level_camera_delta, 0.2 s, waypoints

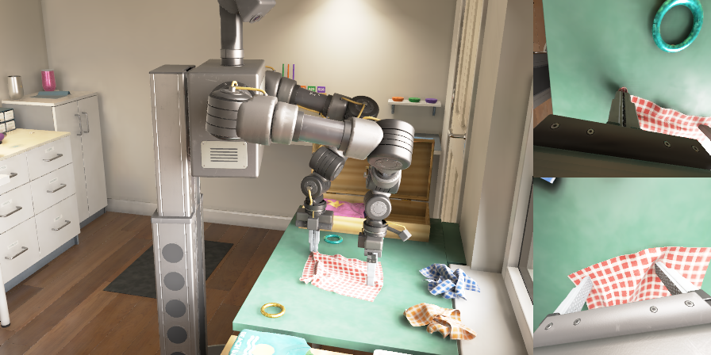R 309 729 1378, 0 100 0, -26 0 -97, 110. L 152 719 1519, 0 100 0, 97 0 -25, 2. Base. Camera 742, 0 31 95, 100 -1 0

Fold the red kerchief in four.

R499503499499500500501 L490500501500500500502 B500500500
